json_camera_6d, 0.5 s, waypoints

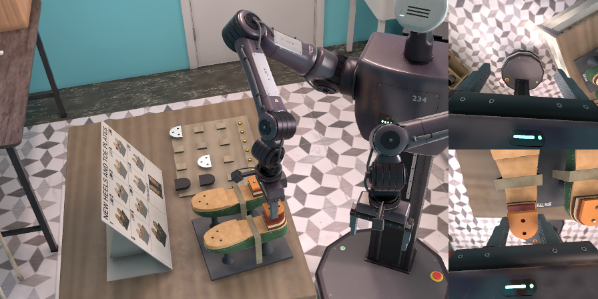R 128 159 1651, 8 73 67, -27 -63 73, 48. L 366 208 1414, 8 73 67, -90 -23 37, 110. Base. Camera 2241, -8 -74 -67
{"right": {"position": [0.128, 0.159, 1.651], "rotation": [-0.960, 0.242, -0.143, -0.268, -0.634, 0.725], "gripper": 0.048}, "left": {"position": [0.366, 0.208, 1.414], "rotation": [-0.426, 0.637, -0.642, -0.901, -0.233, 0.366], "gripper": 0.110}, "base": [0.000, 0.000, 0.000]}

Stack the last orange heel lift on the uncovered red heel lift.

{"right": {"position": [0.128, 0.174, 1.660], "rotation": [-0.960, 0.241, -0.145, -0.268, -0.632, 0.727], "gripper": 0.037}, "left": {"position": [0.367, 0.206, 1.415], "rotation": [-0.426, 0.636, -0.644, -0.901, -0.234, 0.365], "gripper": 0.110}, "base": [0.000, 0.000, 0.000]}
